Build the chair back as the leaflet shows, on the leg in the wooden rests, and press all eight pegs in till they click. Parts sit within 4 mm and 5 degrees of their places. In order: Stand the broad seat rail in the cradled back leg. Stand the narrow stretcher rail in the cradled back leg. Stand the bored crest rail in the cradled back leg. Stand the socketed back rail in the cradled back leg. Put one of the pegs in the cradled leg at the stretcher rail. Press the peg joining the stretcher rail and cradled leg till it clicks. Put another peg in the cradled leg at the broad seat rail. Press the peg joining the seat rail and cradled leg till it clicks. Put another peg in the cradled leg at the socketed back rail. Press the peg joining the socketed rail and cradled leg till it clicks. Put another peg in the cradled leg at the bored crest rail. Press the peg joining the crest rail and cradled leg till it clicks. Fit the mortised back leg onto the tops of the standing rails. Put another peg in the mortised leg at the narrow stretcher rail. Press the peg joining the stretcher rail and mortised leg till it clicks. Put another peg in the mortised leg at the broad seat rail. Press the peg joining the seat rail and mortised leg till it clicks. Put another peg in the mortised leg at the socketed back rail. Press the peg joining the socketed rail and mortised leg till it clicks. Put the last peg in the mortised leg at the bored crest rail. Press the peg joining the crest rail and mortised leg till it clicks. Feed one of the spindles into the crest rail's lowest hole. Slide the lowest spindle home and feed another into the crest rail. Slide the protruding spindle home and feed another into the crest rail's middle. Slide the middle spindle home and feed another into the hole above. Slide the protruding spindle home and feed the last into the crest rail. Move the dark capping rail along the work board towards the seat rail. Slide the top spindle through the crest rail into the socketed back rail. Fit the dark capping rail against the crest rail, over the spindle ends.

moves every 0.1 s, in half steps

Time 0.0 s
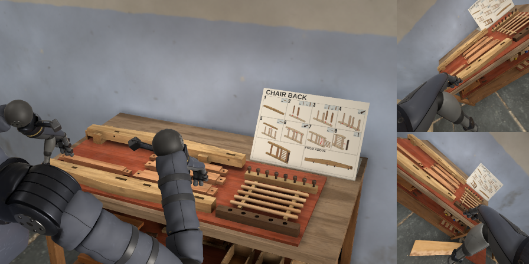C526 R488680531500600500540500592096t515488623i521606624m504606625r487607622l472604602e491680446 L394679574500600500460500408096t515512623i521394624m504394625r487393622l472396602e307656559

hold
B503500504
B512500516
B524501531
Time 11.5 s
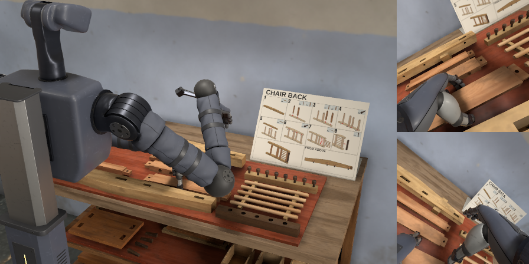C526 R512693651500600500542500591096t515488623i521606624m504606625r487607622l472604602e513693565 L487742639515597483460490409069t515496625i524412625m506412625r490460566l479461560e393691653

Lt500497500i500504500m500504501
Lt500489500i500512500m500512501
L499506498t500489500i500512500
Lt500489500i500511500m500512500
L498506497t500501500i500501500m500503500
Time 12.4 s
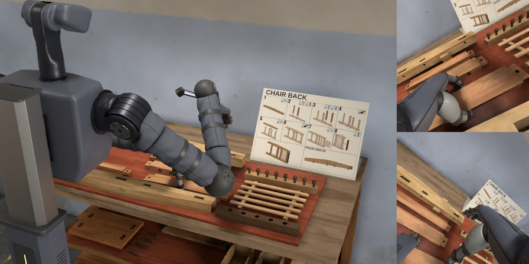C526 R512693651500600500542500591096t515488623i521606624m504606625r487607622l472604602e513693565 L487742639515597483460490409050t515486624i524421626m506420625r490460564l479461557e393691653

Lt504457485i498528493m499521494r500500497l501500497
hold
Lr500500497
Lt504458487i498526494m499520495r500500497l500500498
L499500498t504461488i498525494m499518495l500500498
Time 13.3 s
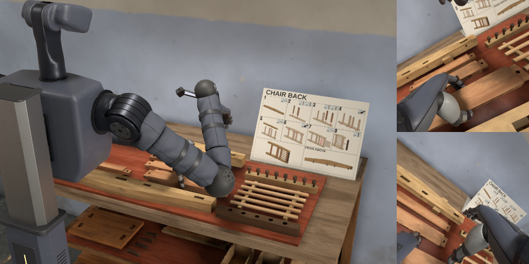C526 R512693651500600500542500591096t515488623i521606624m504606625r487607622l472604602e513693565 L487736640515597482460490409050t514486624i524421625m506420625r491459557l479460552e394689655

L504430531506510501500t503469493i498520496m500514497l500499499e511442546
L499432542511518505500r499498499e502444547
L490448543513524506500e490458543
L482464538518528505500e481466539
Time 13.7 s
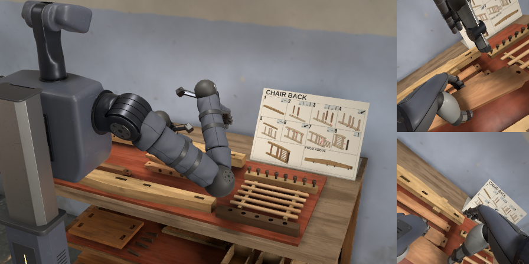C526 R512693651500600500542500591096t515488623i521606624m504606625r487607622l472604602e513693565 L487722648511599488450495414050t514486624i524421625m507420625r490458556l478459551e394678665

L480472535519532507500t504466492i498521496m499515496l500499500
L480472535519532507500t504464491i498522496m499516496
L481474537519532507500t505463490i498522495r500499500
L481474537519532507500e469478530
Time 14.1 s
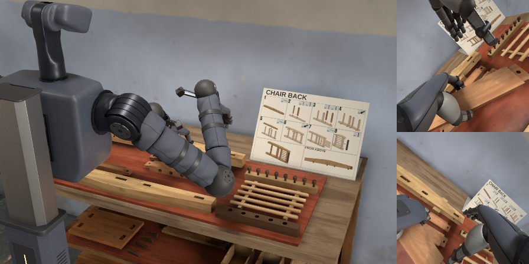C526 R512693651500600500542500591096t515488623i521606624m504606625r487607622l472604602e513693565 L482717656504600501430504428050t515486624i524422626m507421625r490457556l478458551e389672672

L478474536519532507500t504464491e468480528
L477474534518532505500e467474529
L479474533518532505500
L480472535519532507500
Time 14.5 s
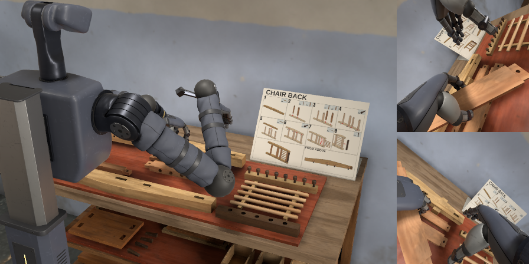C526 R512693651500600500542500591096t515488623i521606624m504606625r487607622l472604602e513693565 L478711665502599514415509449050t515487624i524422626m507421625r490457556l478458551e381666679

L478474536519532507500t504465491i498521496m499514496
L478474536519530507500
L477474534519530507500
L477474534518532505500
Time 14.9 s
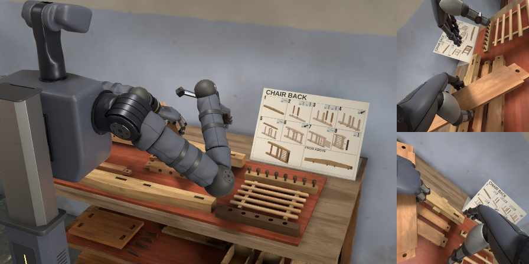C526 R512693651500600500542500591096t515488623i521606624m504606625r487607622l472604602e513693565 L473706673502596528405510472050t516487624i524422626m507421625r490457556l478458551e374659684

L477474534519532507500
L478474536521530506500e468460517
L480474535522528504500e465458516
L477474534524526503500
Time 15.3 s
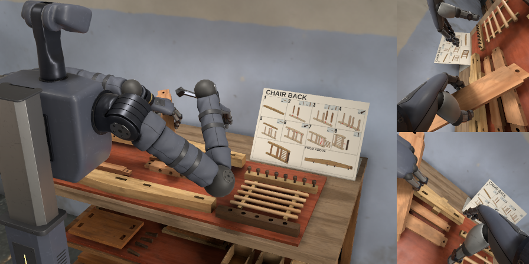C526 R512693651500600500542500591096t515488623i521606624m504606625r487607622l472604602e513693565 L469700682506590542400508496050t516487624i524422626m507421625r490457556l478458551e366651688

L476476533528524503500
L476478533530522502500
L479478530532518501500t502465491
L479480530535514498500
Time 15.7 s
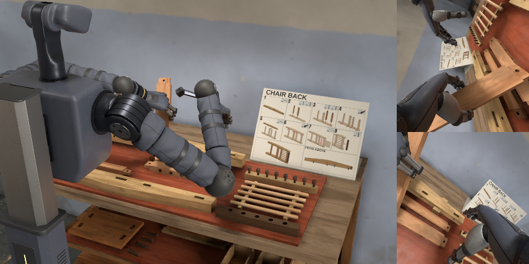C526 R512693651500600500542500591096t515488623i521606624m504606625r487607622l472604602e513693565 L464695690514579560401506515050t516487624i524422626m507421625r490457556l478458551e358646690

L480482528536512496500
L481484525536510496500
L482484524536508493500
L483484525536506493500
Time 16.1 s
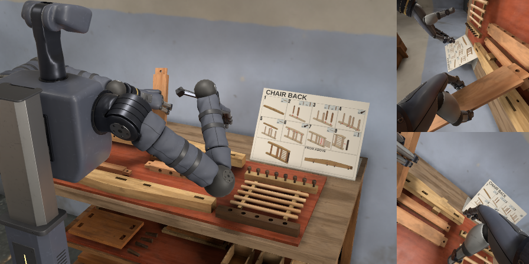C526 R512693651500600500542500591096t515488623i521606624m504606625r487607622l472604602e513693565 L460690697522559578403504524050t516487624i524422626m507421625r490457556l478458551e352647690

L482486524536506493500
L482486524536508493500e472514497
L483486525536508493500e470508498
L484488527534506494500
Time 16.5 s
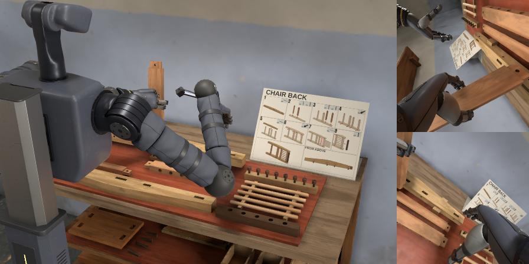C526 R512693651500600500542500591096t515488623i521606624m504606625r487607622l472604602e513693565 L457686703529534589405502530050t516487624i524422626m507421625r490457556l478458551e345650690

L495500537526504495500
L508508545515504497500
L509516532
L506516513502500499500
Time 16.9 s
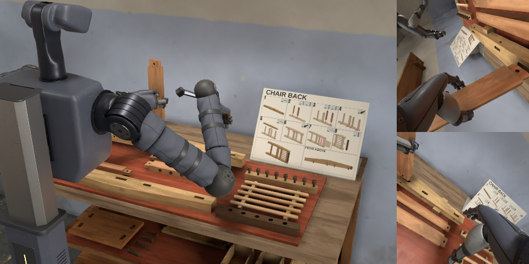C526 R512693651500600500542500591096t515488623i521606624m504606625r487607622l472604602e513693565 L458688711532522592406500533050t516487624i524422626m507421625r490457556l478458551e343654689

L502508503t501465491
L500502500
hold
hold
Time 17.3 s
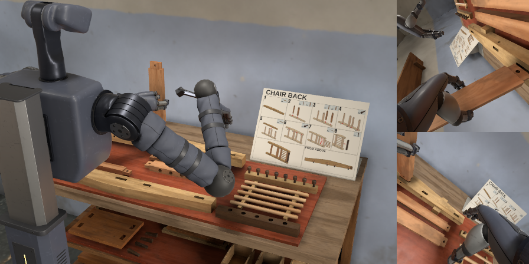C526 R512693651500600500542500591096t515488623i521606624m504606625r487607622l472604602e513693565 L458689711532522592406501533050t515487624i524422626m507421625r490457556l478458551e344656689

L500498500
hold
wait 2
Rt505503501i500503499
Rt534524502i501513494m500508499r500503499
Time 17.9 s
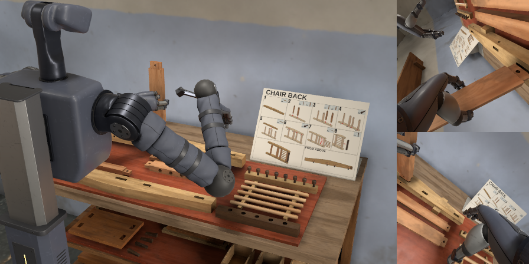C526 R512693651500600500542500591096t518490624i521607624m504606625r487607622l472604602e513693565 L458689711532522592406501533050t515487624i524422626m507421625r490457556l478458551e344655689

Rt557554489i503522488m500522495r499512496l498504497
Rt554581469i505532477m500536486r497525488l494507495
Rt517589453i505526479m500532483r496528483l491513489
Rt486568460m501521486l490516486
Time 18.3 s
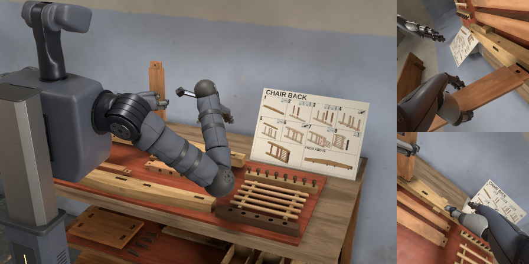C526 R512693651500600500542500591047t576579590i526638603m504643611r484633608l466611597e513693565 L458689711532522592406501533050t515487624i524422626m507421625r490457556l478458551e344655689

Ri501506494m501510491r498510492l493512489
Rt487513492i500501499m500503497l497506494
Rt495499504i501496504m500481512r500491507l499501498
Rt493489513i502486512m500424516r502451519l502476514
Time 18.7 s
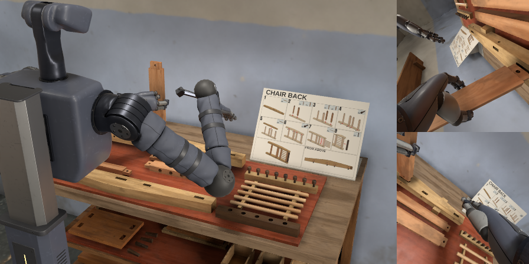C526 R512693651500600500542500591023t557600578i527638603m504638614r483634608l461619590e513693565 L458689711532522592406501533050t515487624i524422626m507421625r490457556l478458551e344655689

Rt485482517i503479516m501395479r506408496l511434509
Rt478482513i501475516m501416446r507411451l517420476
Rt481489507i501484509m501463444r504446441l512444454
Rt490494502i500490505l508480459
